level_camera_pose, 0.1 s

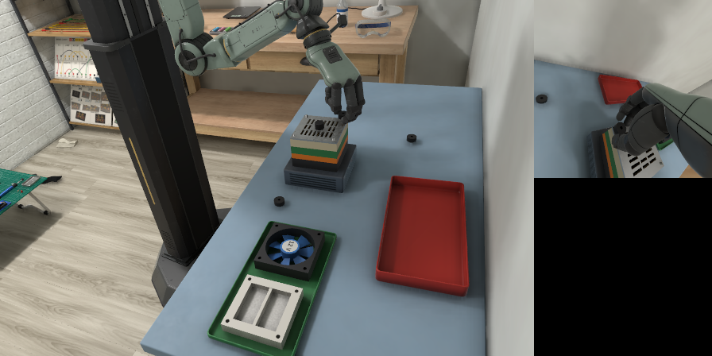R 129 469 868, 1 100 0, 44 0 -90, 28, tips 20 33 149, 31 80 150, 8 80 150, -14 49 79. Camera 623, -7 60 80, 99 12 0
R532617467501600500544500410028t500500500i500500500m500500500r500500500

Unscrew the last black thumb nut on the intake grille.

R532617467500600500514500401019t500504500i500497500m500494500
